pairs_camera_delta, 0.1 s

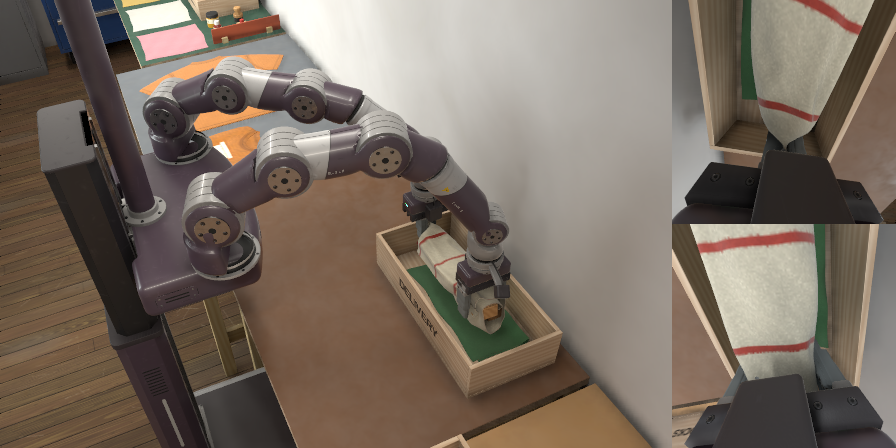R 297 164 1305, 8 74 67, 92 -31 22, 66. L 208 22 1467, 8 74 67, -93 31 -22, 8. Base. Camera 1923, -6 -75 -66

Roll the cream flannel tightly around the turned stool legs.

R: position x=+8 y=+23 z=+24 rotation rx=+0.1 ry=+0.3 rz=-0.2 grip=-3 | L: position x=+8 y=+24 z=+24 rotation rx=-0.1 ry=+0.3 rz=-0.4 grip=-2 | base forward=+0 left=+0 turn_left=+0.0
